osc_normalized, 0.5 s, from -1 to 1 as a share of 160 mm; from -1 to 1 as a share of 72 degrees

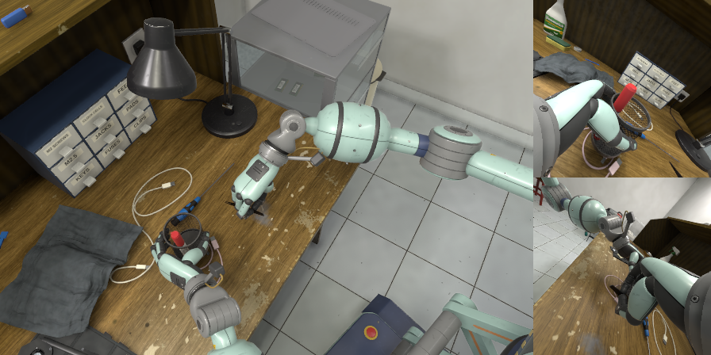R 616 107 111, 1 24 -97, -9 97 24, 0, tips 17 37 106, 20 52 108, 7 45 65, -10 42 58. L 677 245 96, 64 -64 -42, -71 -71 0, 73, tips 15 -3 125, 21 -89 126, 4 -92 125, -12 -89 121. Camera 291 326 855, 42 -35 -84, -67 -74 -3

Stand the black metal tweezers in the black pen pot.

[0.057, -0.168, 0.342, 0.067, 0.235, -0.153, 1.00, 0.000, 0.000, 0.000, 0.000, 0.000, 0.000, 0.000, 0.000, 0.000, 0.000, 0.000, 0.000, 0.000, 0.000, 0.000, 0.000, 0.000, 0.000, -0.21, 0.000, 0.000, 0.000, 0.000, 0.000, 0.000, 0.000, 0.000, 0.000, 0.000, 0.000, 0.000]
